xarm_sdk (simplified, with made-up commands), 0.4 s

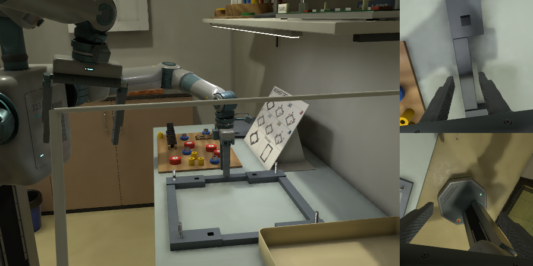R 334 -224 356, -21 0 -98, -85 -50 18, 128. L 577 373 45, -1 0 -100, 26 -96 0, 48. Base. Camera 710 -953 594, -16 94 -29, 99 16 -3
right.set_servo_cartesian([334.0, -224.4, 355.9, 169.7, 5.9, -60.3])
right.set_gripper_position(850)
left.set_servo_cartesian([577.2, 373.0, 45.0, -180.0, 0.5, 15.3])
left.set_gripper_position(317)
base.move(0.0, 0.0, 0.0)

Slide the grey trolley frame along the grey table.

right.set_servo_cartesian([333.9, -224.2, 355.7, 169.7, 5.9, -60.3])
left.set_servo_cartesian([577.2, 373.3, 17.6, -180.0, 0.1, 15.3])
